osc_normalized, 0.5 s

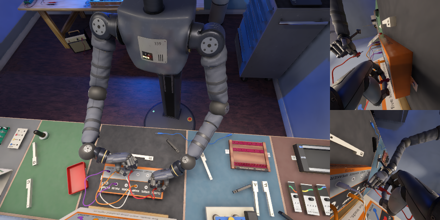R 586 8 158, 57 67 -47, -76 65 0, 0, tips 19 35 106, 19 55 108, 6 45 63, -10 43 56, -22 42 51. L 630 117 61, 88 -11 -47, 6 99 -10, 0, tips 16 -36 106, 19 -56 108, 7 -45 63, -10 -43 56, -22 -42 51. Base. Camera 621 221 944, -43 -17 -88, -26 96 -6

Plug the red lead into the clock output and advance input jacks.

[0.000, 0.000, 0.000, 0.000, 0.000, 0.000, 1.00, 0.000, 0.000, 0.000, 0.000, 0.000, 0.000, 0.000, 0.000, 0.000, 0.000, 0.000, 0.000, 0.000, 0.000, 0.000, -0.004, 0.001, -0.044, -0.028, -0.006, -0.007, 0.99, 0.000, 0.000, 0.000, 0.000, 0.000, 0.000, 0.000, 0.000, 0.000, 0.000, 0.000, 0.000, 0.000, 0.000, 0.000, 0.000, 0.000, 0.000]
